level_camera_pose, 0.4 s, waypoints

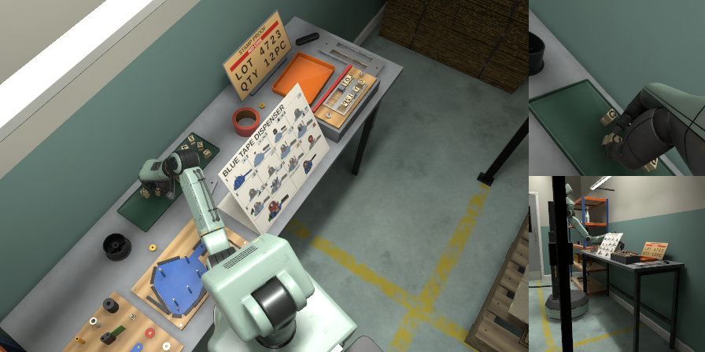R -395 1413 761, -4 100 2, -94 -5 33, 4, tips 19 40 148, 21 72 150, 8 54 76, -13 52 67. Base. Camera 2296, -2 87 50, 100 2 0
R401853440496600502406495533004t500500500i500500500m500500500r500500500 B500500500

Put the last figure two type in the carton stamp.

R401853440496600502406495533006t500498500i500501500m500499500
